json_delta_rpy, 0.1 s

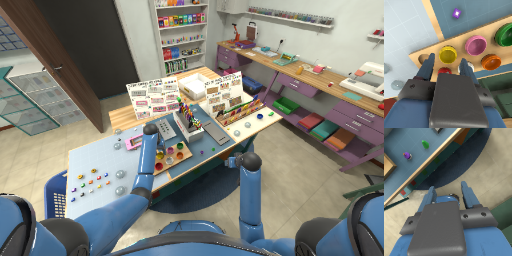R 431 -227 966, 41 0 -91, 1 -100 0, 63. L 542 213 894, 0 0 -100, 0 -100 0, 63. Base. Head 0 49. Camera 108 0 1630, 66 0 -75, 0 -100 0

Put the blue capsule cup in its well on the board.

{"left": {"position": {"x": 0.7, "y": 0.0, "z": 8.6}, "rotation": {"roll": 0.0, "pitch": -1.0, "yaw": 0.0}}}
